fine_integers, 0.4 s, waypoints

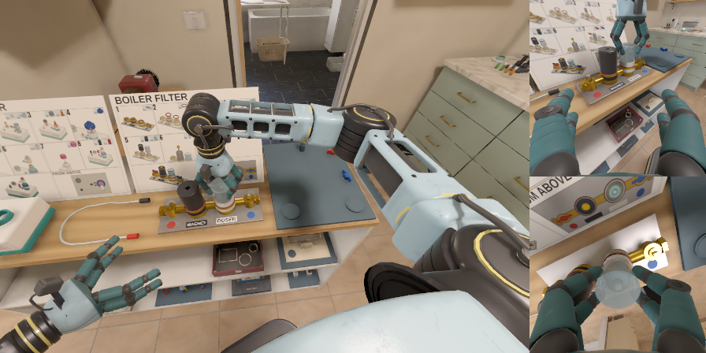R 481 -85 107, 0 0 -100, -68 -74 0, 38, tips 18 -27 130, 19 26 131, -19 27 131, -19 -26 130. L 380 146 99, 50 -81 -31, -85 -52 0, 112, tips 19 66 131, 19 -66 131, -19 -66 131, -19 66 131. Base. Head -27 49. Camera 123 -35 546, 59 -30 -75, -45 -89 0
48129,-8517,10681,-29282,11378,72,3755,1843,-2726,13037,1857,2649,13057,-1857,2672,13066,-1857,-2599,13044,38049,14645,9896,18862,-10563,13730,11170,1857,6611,13104,1857,-6613,13102,-1857,-6613,13101,-1857,6614,13101,0,0,0,-4695,8510

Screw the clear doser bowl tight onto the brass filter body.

48146,-8621,11629,-29156,11723,8,5085,1843,-3489,13042,1857,3490,13065,-1857,3508,13071,-1857,-3414,13053,38034,14637,9904,18866,-10574,13736,11170,1857,6612,13103,1857,-6616,13100,-1857,-6616,13100,-1857,6616,13100,-6,13,2,-4691,8510
